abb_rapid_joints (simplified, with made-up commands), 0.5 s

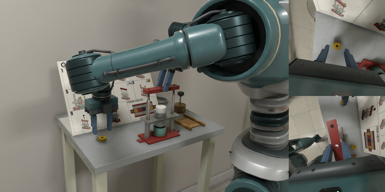R joints 89 31 -93 122 -98 72 21, 361 -19 203, 9 27 -96, 94 -33 0, 28. L joints 71 33 -91 83 -105 77 37, 500 159 51, 1 0 -100, -27 -96 0, 48. Torso joints 497. Base. Camera -137 752 473, 57 -76 -32, -79 -61 3
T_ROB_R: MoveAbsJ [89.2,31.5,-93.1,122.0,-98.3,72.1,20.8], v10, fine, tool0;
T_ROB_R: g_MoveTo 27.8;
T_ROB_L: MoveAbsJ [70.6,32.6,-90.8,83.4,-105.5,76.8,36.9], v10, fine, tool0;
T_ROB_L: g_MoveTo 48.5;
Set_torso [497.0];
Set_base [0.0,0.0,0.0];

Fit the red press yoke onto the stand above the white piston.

T_ROB_R: MoveAbsJ [86.7,31.4,-95.0,121.8,-102.0,70.4,21.2], v50, fine, tool0;
T_ROB_R: g_MoveTo 0.0;
T_ROB_L: MoveAbsJ [70.6,32.6,-90.8,83.5,-105.5,76.8,36.9], v10, fine, tool0;
